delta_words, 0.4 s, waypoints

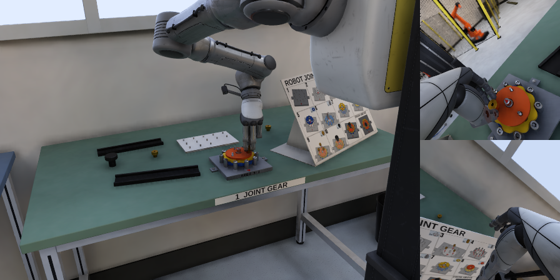R 501 161 1271, 0 100 0, -35 0 94, 104, tips 9 -10 133, 25 112 135, 7 113 135, -11 113 131. L 103 440 1045, 0 100 0, 0 0 100, 18, tips 16 -34 134, 27 -70 135, 6 -68 136, -11 -47 60. Base. Camera 514, -2 37 93, 100 5 0

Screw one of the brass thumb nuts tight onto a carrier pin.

R right 0t500500500i500500500r500500500 L left 1 up 4 ccw 33 open 2t500501499i499499499m500499499r500500500 B500500500
